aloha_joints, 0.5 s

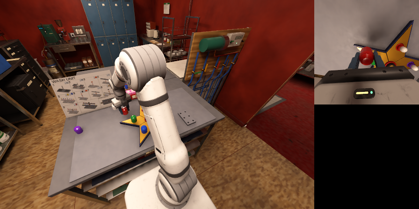R joints -10 22 105 0 52 -7, 557 92 999, 1 1 -100, 30 -96 0, 41. Torso joints 492. Base. Camera -2 114 1529, 66 -32 -68, -44 -90 0
[-0.181, 0.389, 1.838, 0.008, 0.904, -0.123, 0.37, 0.492, 0.000, 0.000, 0.000]

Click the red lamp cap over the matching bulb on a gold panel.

[0.034, 0.418, 1.761, 0.004, 0.953, -0.336, 0.27, 0.492, 0.000, 0.000, 0.000]
